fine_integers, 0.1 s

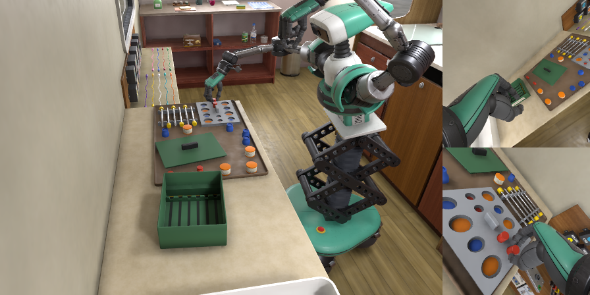R 617 -227 40, 0 0 -100, 87 49 0, 17, tips 15 29 124, 25 60 126, 6 62 125, -10 43 56, -22 42 51. L 399 350 483, 0 0 -100, -100 0 0, 5, tips 15 -32 124, 16 -60 125, 6 -44 75, -10 -40 66, -21 -39 60. Base. Camera 654 1378 779, -4 -84 -54, -100 5 0
61650,-22665,4028,-15803,-27125,7,1710,1461,2885,12430,2469,5955,12557,582,6236,12526,-1011,4299,5587,-2206,4210,5074,39887,35037,48252,-22174,22235,33,458,1493,-3249,12410,1558,-6032,12542,617,-4381,7455,-992,-4013,6608,-2148,-3948,5977,0,0,0

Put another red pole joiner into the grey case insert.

61665,-22660,3852,-15801,-27127,6,2038,1462,2695,12429,2471,6149,12555,582,6429,12524,-1023,4323,5577,-2170,4211,5064,39880,35073,48243,-22177,22236,32,495,1457,-3232,12445,1537,-6094,12553,611,-4362,7506,-997,-4012,6612,-2128,-3950,5989,25,2,-1
